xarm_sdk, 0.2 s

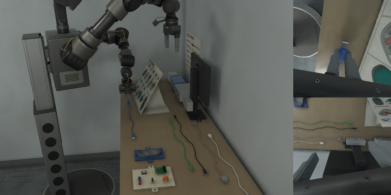R 565 -285 454, 0 0 -100, 0 100 0, 110. L 414 92 36, 0 0 -100, 97 -24 0, 13. Base. Camera -64 -1618 755, 31 88 -37, 93 -35 -4
right.set_servo_cartesian([565.4, -285.0, 454.0, -180.0, -0.1, 180.0])
right.set_gripper_position(850)
left.set_servo_cartesian([413.6, 91.6, 35.8, 179.8, 0.0, 75.9])
left.set_gripper_position(99)
base.move(0.0, 0.0, 0.0)

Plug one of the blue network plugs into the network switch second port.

right.set_servo_cartesian([565.0, -284.8, 454.3, -180.0, -0.1, 180.0])
left.set_servo_cartesian([413.9, 97.9, 82.7, 179.8, 0.0, 75.4])
left.set_gripper_position(0)
